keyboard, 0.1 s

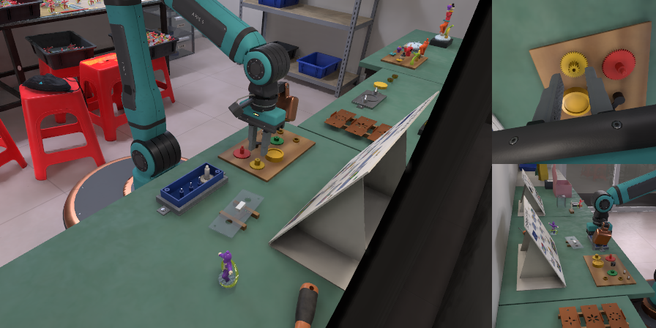R 64 505 804, -1 100 -1, -79 0 61, 28. Camera 570, 4 57 82, 100 -6 0

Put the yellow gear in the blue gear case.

> d1
